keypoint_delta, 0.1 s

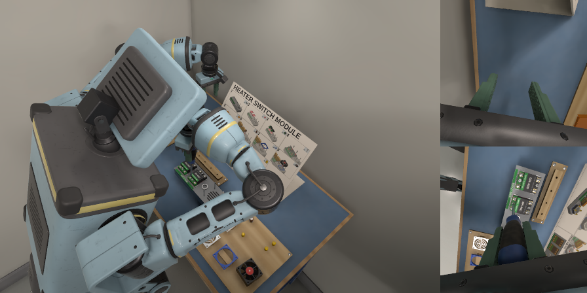R -68 761 606, 0 100 2, 38 -2 93, 29. L -16 846 1014, 1 100 0, -85 1 -52, 51. Base. Camera 973, 3 76 64, 100 -4 0

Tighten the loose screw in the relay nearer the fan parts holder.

R500500503521499524479501473 L500501500500499500500500500 B500500500
